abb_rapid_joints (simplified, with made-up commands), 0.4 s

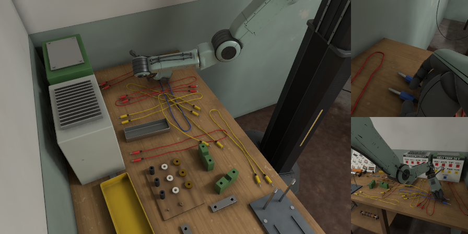R joints 3 32 52 -39 -109 161, 591 -195 16, 17 -45 -87, -93 -36 0, 13, tips 22 34 129, 23 79 131, 8 52 90, -13 48 80. Torso joints 730. Base. Camera 647 813 827, -10 -66 -74, -99 15 -1
MoveAbsJ [3.0,31.8,52.4,-39.2,-108.7,161.3], v10, fine, tool0;
g_MoveTo 12.6;
Set_thumb [22.1,33.9,128.8];
Set_index [23.1,79.1,130.8];
Set_middle [8.2,52.2,89.8];
Set_ring [-13.5,48.5,79.9];
Set_torso [729.7];
Set_base [0.0,0.0,0.0];

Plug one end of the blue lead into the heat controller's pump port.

MoveAbsJ [3.4,33.2,47.3,-38.3,-106.1,164.2], v60, fine, tool0;
g_MoveTo 12.9;
Set_thumb [22.2,33.0,128.5];
Set_index [23.0,78.9,130.8];
Set_middle [8.2,52.0,89.6];
Set_ring [-13.5,48.5,79.8];
Set_base [0.1,0.0,0.0];
